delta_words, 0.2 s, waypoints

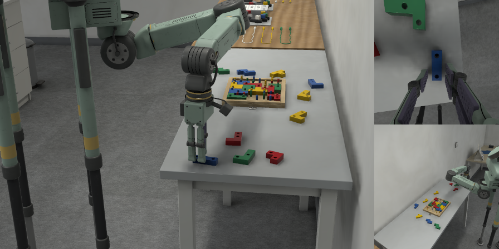R 18 631 1314, 0 100 0, -34 0 -94, 35. Base. Camera 662, -1 39 92, 100 2 0

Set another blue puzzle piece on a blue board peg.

R down 4 tipaway 0 B500500500
